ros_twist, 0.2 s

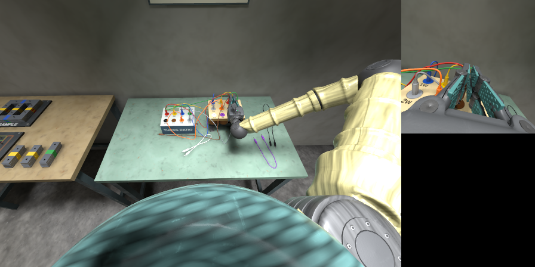R 729 -389 228, 97 -26 -2, -26 -97 0, 6. Base. Head -16 53. Camera 122 -21 810, 58 -17 -80, -28 -96 0

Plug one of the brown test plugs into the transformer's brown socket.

twist: {linear: {x: 0.007, y: 0.004, z: -0.025}, angular: {x: 0.00, y: 0.00, z: 0.04}}
gripper: {position: 0.000}
cmd_vel: {linear: {x: 0.000, y: 0.000}, angular: {z: 0.00}}
head: {pan: 0.00, tilt: 0.00}
